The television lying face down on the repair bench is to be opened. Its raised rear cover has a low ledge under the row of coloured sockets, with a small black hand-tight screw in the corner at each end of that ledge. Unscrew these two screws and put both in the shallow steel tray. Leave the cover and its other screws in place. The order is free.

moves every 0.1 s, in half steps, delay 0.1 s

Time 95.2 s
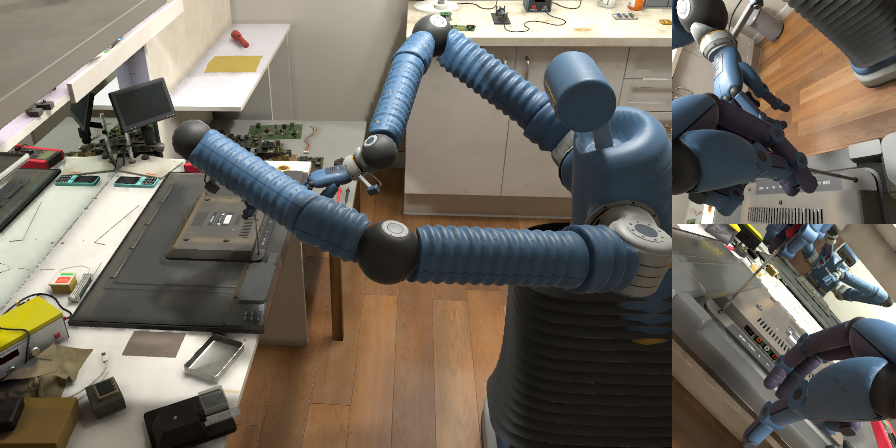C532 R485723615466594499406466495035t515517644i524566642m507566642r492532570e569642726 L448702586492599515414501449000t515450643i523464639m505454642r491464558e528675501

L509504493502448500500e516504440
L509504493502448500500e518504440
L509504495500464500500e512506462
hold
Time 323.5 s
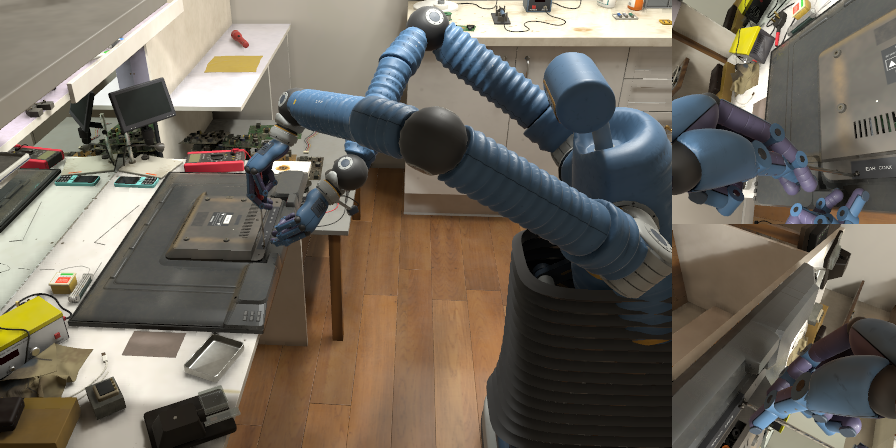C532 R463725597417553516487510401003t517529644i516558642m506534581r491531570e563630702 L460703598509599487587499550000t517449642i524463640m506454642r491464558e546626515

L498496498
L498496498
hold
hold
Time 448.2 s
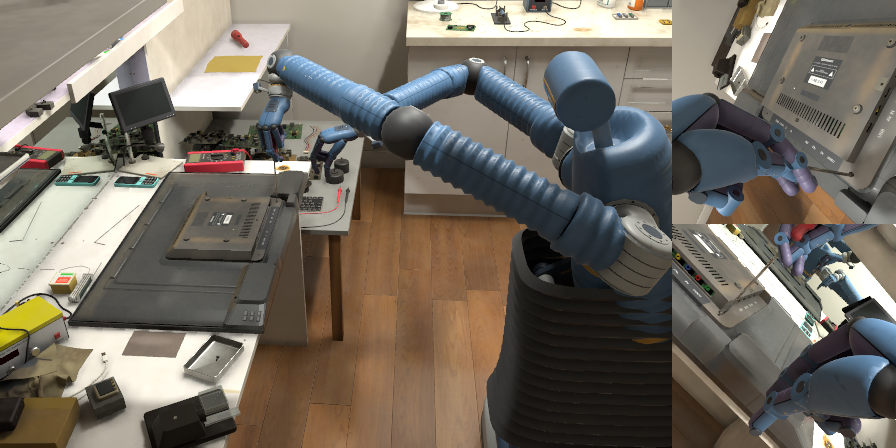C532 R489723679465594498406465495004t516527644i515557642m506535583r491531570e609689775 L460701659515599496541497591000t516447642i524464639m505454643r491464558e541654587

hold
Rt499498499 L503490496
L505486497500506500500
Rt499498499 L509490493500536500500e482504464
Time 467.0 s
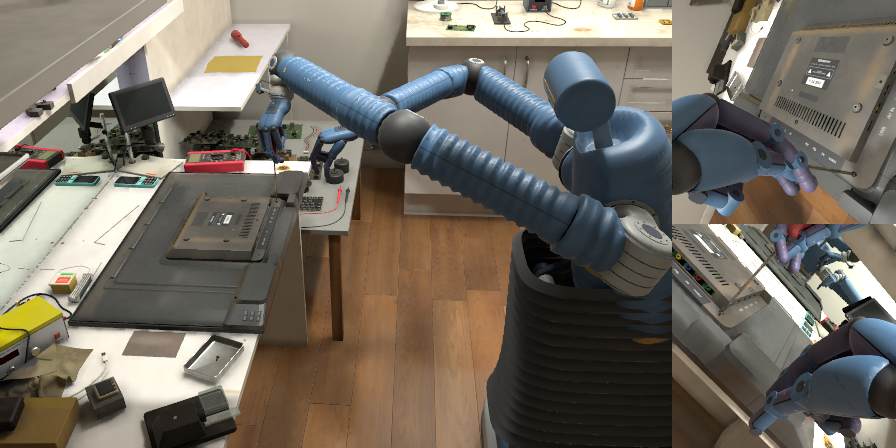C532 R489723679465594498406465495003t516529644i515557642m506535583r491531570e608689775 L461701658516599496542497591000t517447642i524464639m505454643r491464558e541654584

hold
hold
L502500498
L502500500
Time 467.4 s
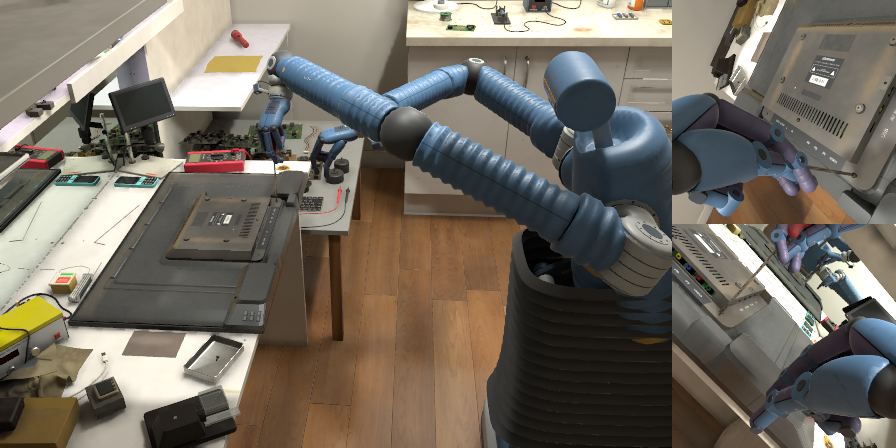C532 R489723678465594498406465495002t516529644i515557642m506535583r491531570e609689775 L460701658516599496541497591000t517447642i524464639m505454643r491464558e541654585

L502500502
L502498502
hold
hold
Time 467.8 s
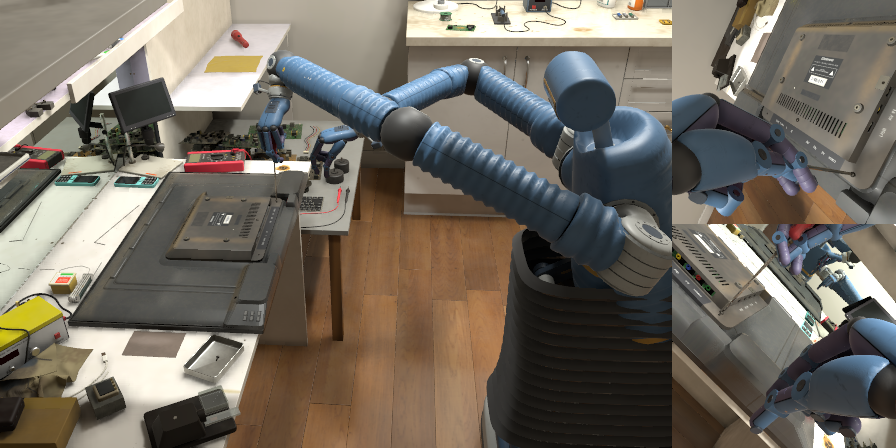C532 R489723678465594498406465495002t516529644i515557642m506535583r491531570e608689775 L460701659516599495541498591000t517447642i524464639m505454643r491464558e541655586

hold
L502496498
hold
hold
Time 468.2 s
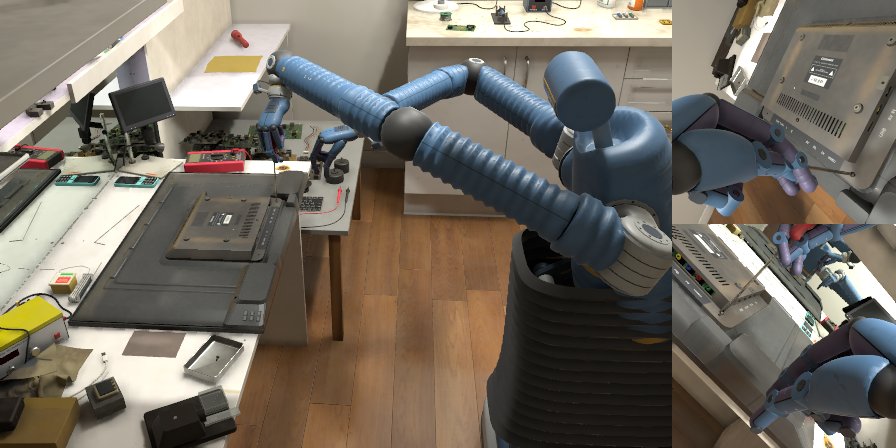C532 R489723678465594498406465495002t516529644i515557642m506535583r491531570e609689775 L460701659516599495541498591000t517447642i524464639m505454643r491464558e541655587

hold
hold
L503494496
hold
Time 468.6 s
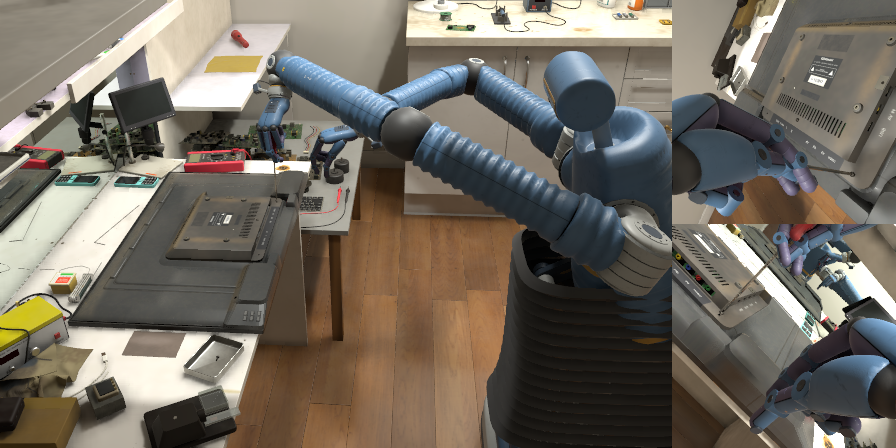C532 R489723678465594498406465495002t516529644i515557642m506535583r491531570e609689775 L460701659516599495541498591000t517447642i524464639m505454643r491464558e541655586

hold
hold
hold
hold
L502498498
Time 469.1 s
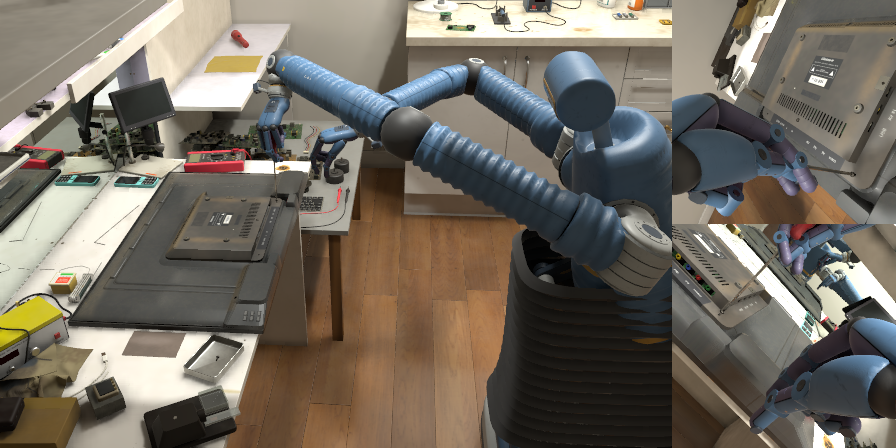C532 R489723678465594498406465495002t516529644i515557642m506535583r491531570e609689775 L460701659516599495541497591000t517447642i524464639m505454643r491464558e541655586

hold
hold
L502496498
Rt499497500
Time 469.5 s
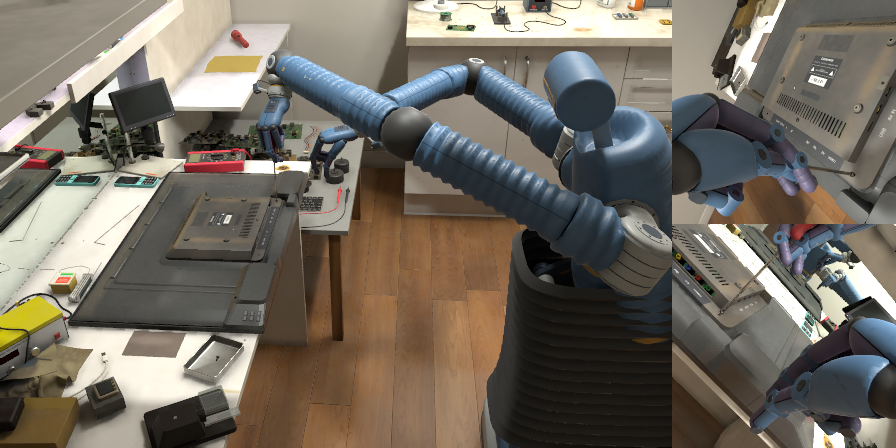C532 R489723678465594498406465495002t516529644i515557642m506535583r491531570e609689775 L460701659516599495541498591000t517447642i524464639m505454643r491464558e541655587

hold
hold
hold
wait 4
L502494498
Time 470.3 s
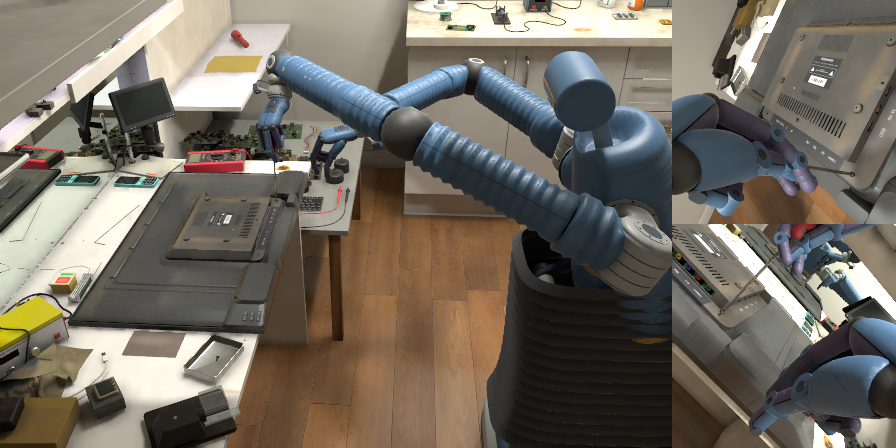C532 R489723678465594498406465495004t516528644i515557642m506535583r491531570e609689775 L460701659516599495541498591000t517447642i524464639m505454643r491464558e541655587

hold
hold
Rt499498499
hold
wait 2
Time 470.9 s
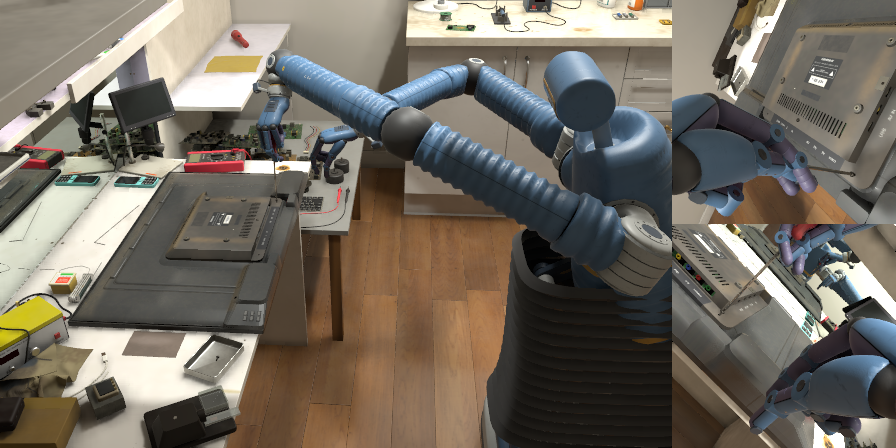C532 R489723678465594498406465495002t516529644i515557642m506535583r491531570e609689775 L460701659516599495541498591000t517447642i524464639m505454643r491464558e542655587

L502496498
hold
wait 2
L502494498
hold
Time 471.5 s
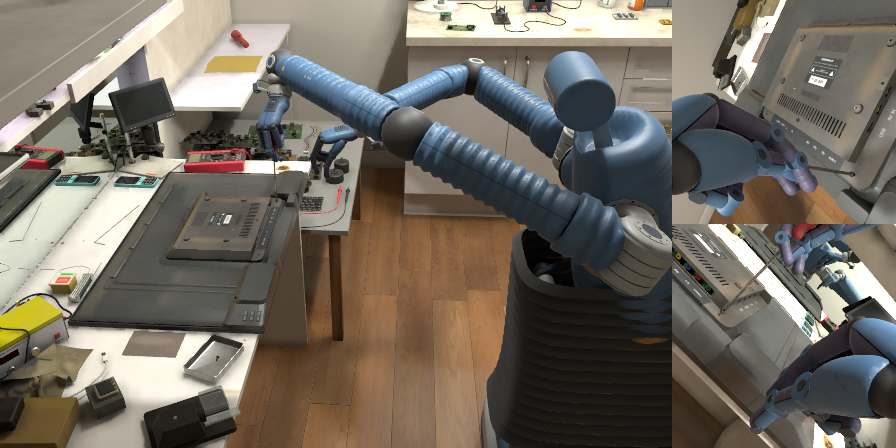C532 R489723678465594498406465495002t516529644i515557642m506535583r491531570e609689775 L460701659516599495541498591000t517447642i524464639m505454643r491464558e542655588

hold
hold
hold
hold
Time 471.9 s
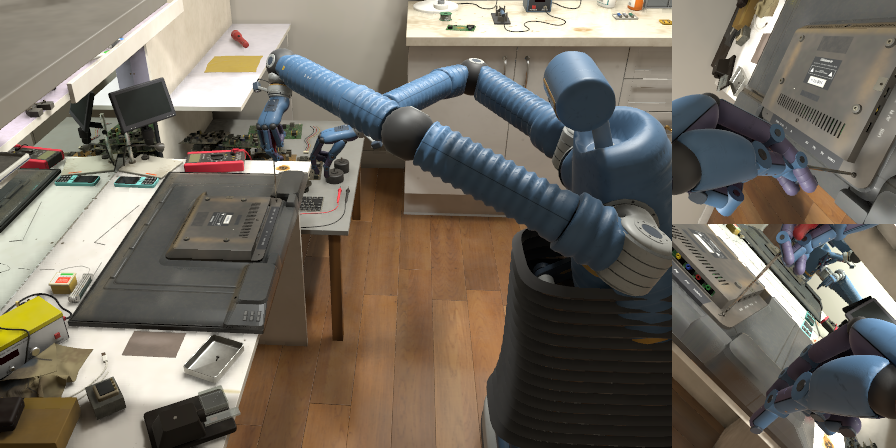C532 R489723678465594498406465495002t516529644i515557642m506535583r491531570e609689775 L460701659516599496541497591000t517447642i524464639m505454643r491464558e542655587

L503490496
L503484494500506500500
L510478488500534500500e487488465
L516472478500566500500e464490409
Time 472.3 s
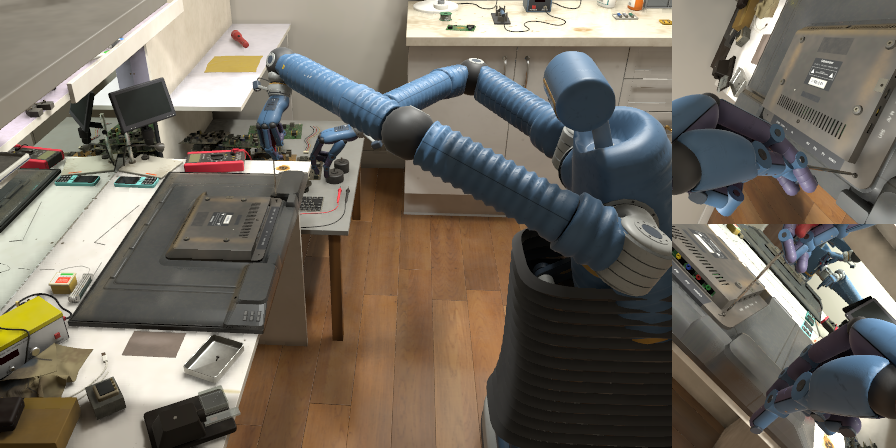C532 R489723678465594498406465495002t516529644i515557642m506535583r491531570e608689775 L460699659516599495545497589000t517447642i524464639m505454643r491464558e541652583

L517462468502586500500e459486380
L518462466502592500500e468486377
L514468474500570502500e480492414
L510484488500532500500
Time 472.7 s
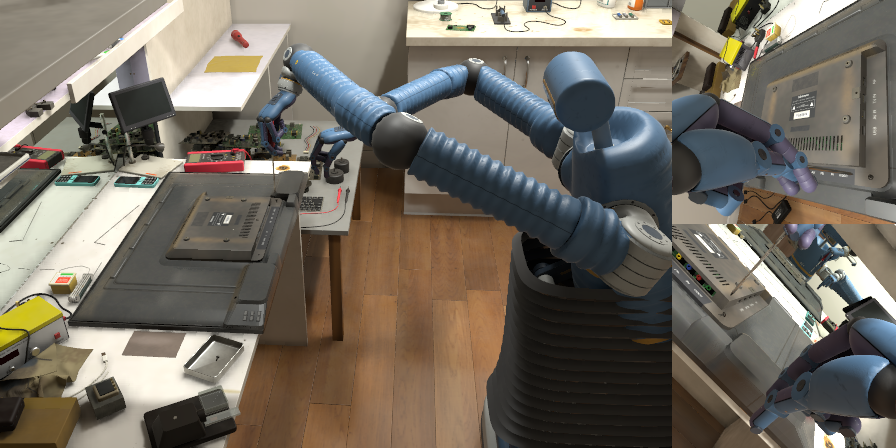C532 R489723678465594498406465495002t516529644i515557642m506535583r491531570e609689775 L463693653510599487587498549000t517447642i524464639m505454643r491464558e535648558

L504496499
hold
R500496498
hold
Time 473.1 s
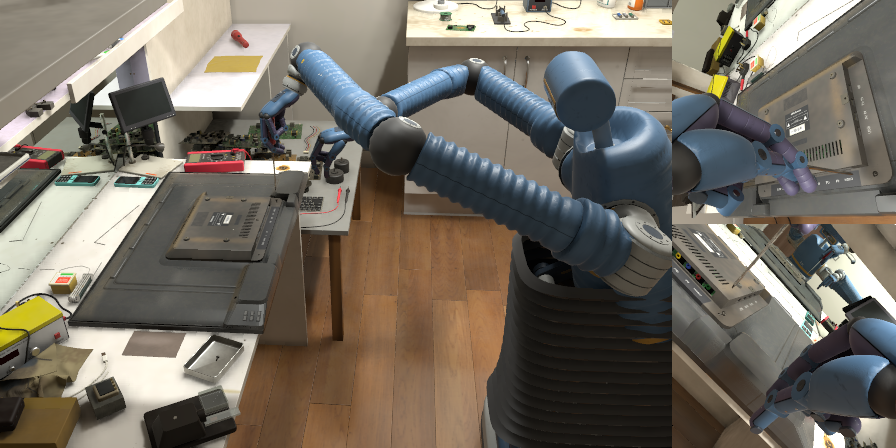C532 R489724679466594498406465495002t516529644i515557642m506535583r491531570e609689775 L463692653509599486591497542000t517447642i524464639m505454643r491464558e534648557

hold
L502486476500504500500
R502496498 L500478453500506500500
Rt499497500 L498472437502508500500
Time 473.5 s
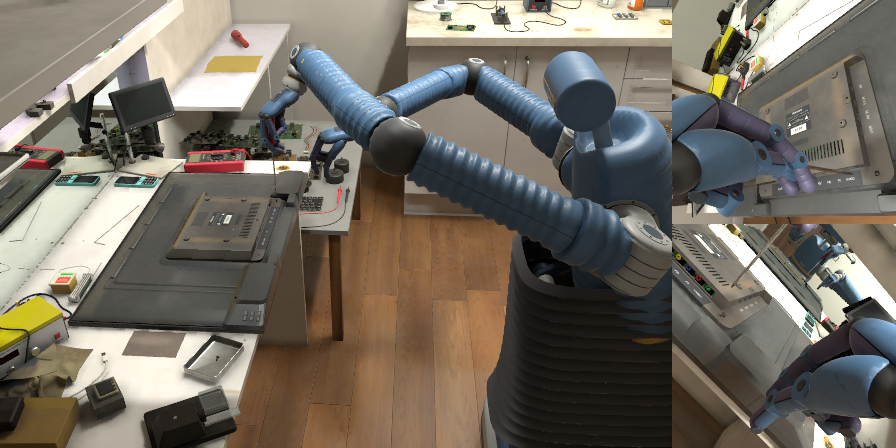C532 R489723679465594498406465495002t516529644i515557642m506535583r491531570e609689775 L463691650509599486591498541000t517447642i524464639m505454643r491464558e534647551

L500474439500508500500
L502478441500508500500e498494451
R500496498500498500500 L501482443500508500500e500492451
R493490493504486499500 L500484441500506500500
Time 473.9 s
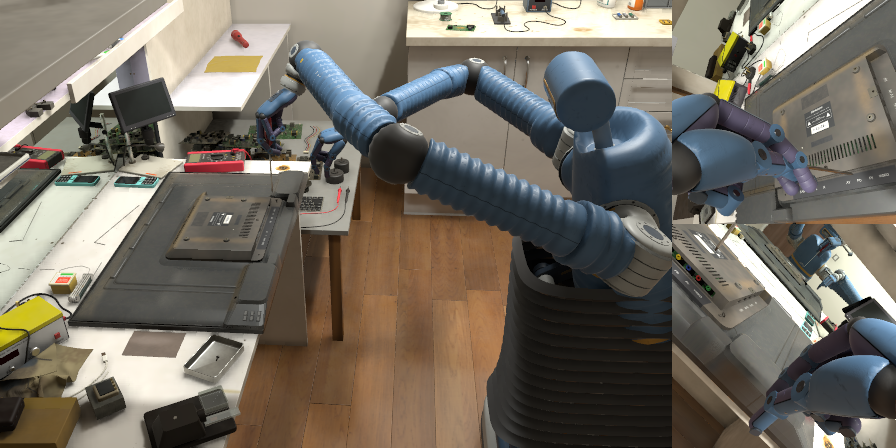C532 R489723678465594498406465495004t516528644i515557642m506535583r491531570e609689775 L463687638508599486593498535000t517447642i524464639m505454643r491464558e534644538

R484484487507472497500 L500482441500506500500
R479484482509464495500 L500486439500508498500
R477484482509462495500 L500488439500508498500
R477482482509460495500e480484488 L500486441500508500500e502502452
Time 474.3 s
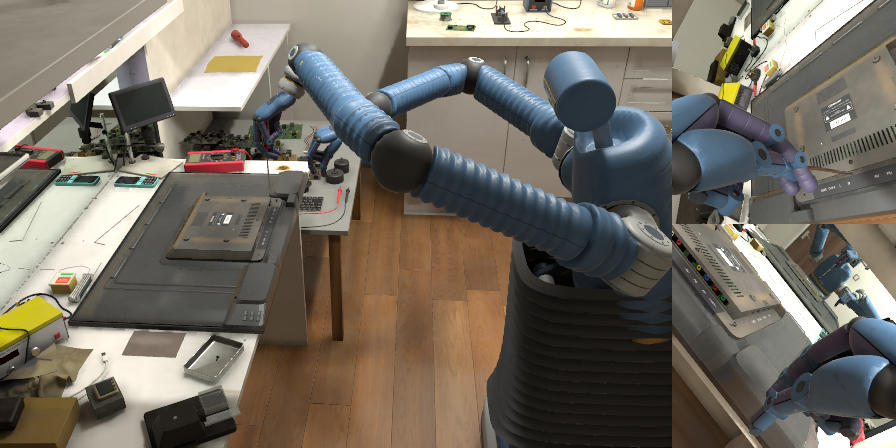C532 R486721676469595496408469475004t516528644i515557642m506535583r491531570e607688774 L463684625507599485595497531000t517447642i524464639m505454643r491464558e534644526

R479482482507462495500 L500486441500506500500e504500454
R481482483507462495500 L502486441500506500500e504502454
R479486482509462495500t499498499 L500488441500508500500e504506452
R477488482509462495500 L500488441500508500500
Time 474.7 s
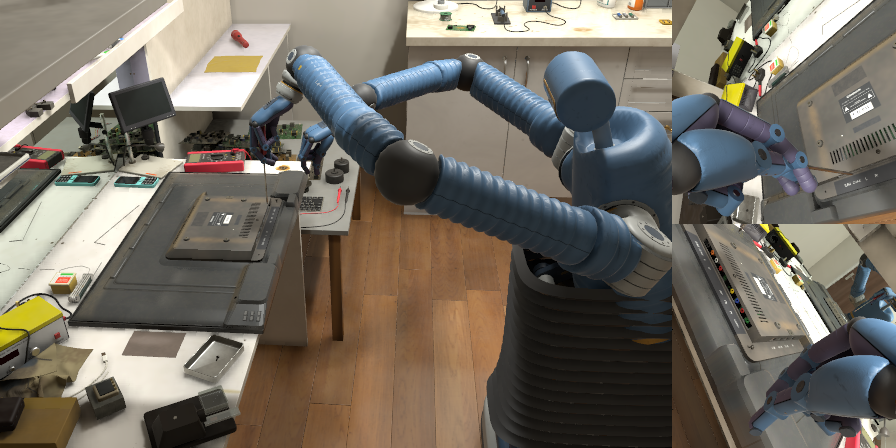C532 R481719672473596494418474449004t516528644i515557642m506535583r491531570e602684771 L462682614507599485597497526000t517447642i524464639m505454643r491464558e536643514

R479488482509462493500 L500488441500508500500
R479488482509462493500 L500486441500508500500
R479488482509462495500 L500486441500508500500
R479492482509462495500 L500488441500506500500e510506455
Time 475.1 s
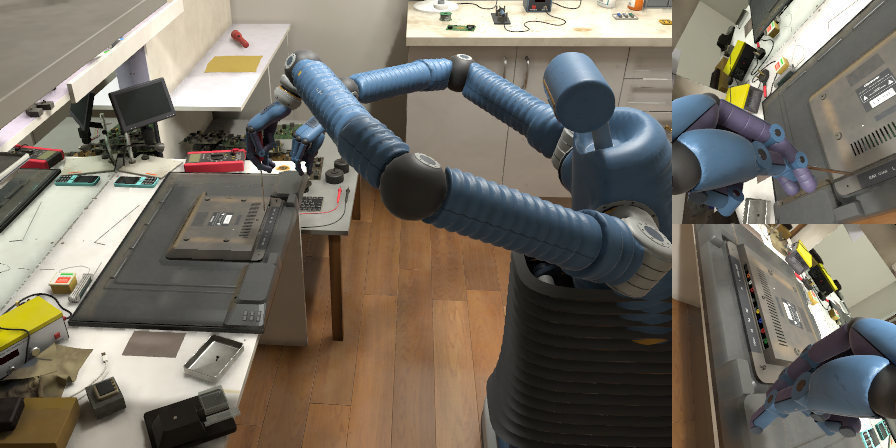C532 R476717669479598494434481427002t516529644i515557642m506535583r491531570e594684767 L462681602506599484598498520000t517447642i524464639m505454643r491464558e538644502

R479492482509462495500 L500490437500506500500e512506449
R479494480509462495500 L499486419500510500500e517510434
R479492480509462495500 L497484396500514500500e522518415
R479498480509462495500 L497482382500514500500e528524407
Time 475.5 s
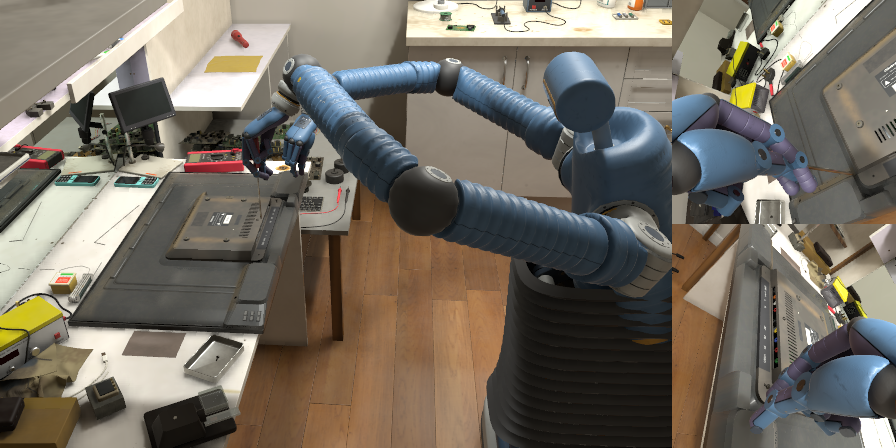C532 R472716665484599495456488411002t516529644i515557642m506535583r491531570e584685760 L461679587504599484599498513000t517447642i524464639m505454643r491464558e543645487

R477496482509462495500 L497484382500514500500e531524410
R479500482509462493500 L497486384500516500500e533528414
R479498482509462493500 L497484386500516500500e534528418
R479500480509464495500 L499484384500514500500e535532421
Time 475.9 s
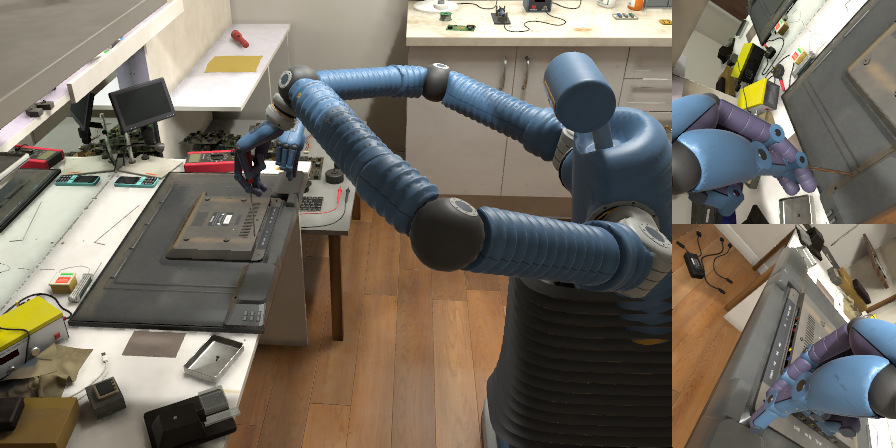C532 R467717662489599497482495402002t516529644i515557642m506535583r491531570e573686751 L460676563502599484600498502000t517447642i524464639m505454643r491464558e551650468

R477500480509464495500 L499484386500514500500e539528425
R479502482509462495500 L497484384500514500500e538532429
R479502482509462495500 L495484386500516500500e539528436
R479504482509462495500 L497486386500516500500
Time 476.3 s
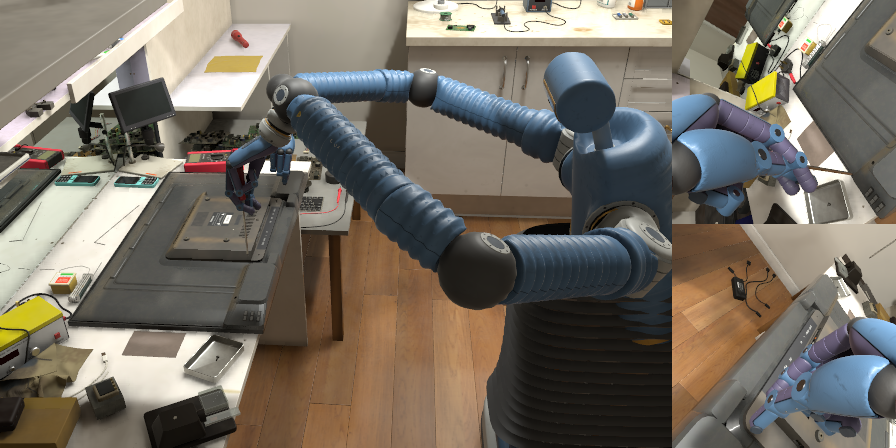C532 R463718658493600500509501400002t516529644i515557642m506535583r491531570e563686740 L460674539501599483600498492000t517447642i524464639m505454643r491464558e561655452

R479506482511462496500 L499486386500514500500
R479506482511462496500 L497486386500514500500e535534449
R483504483509466495500 L496486388500514500500e536524455
R489510490505478497500 L498484388500516500500e535522459
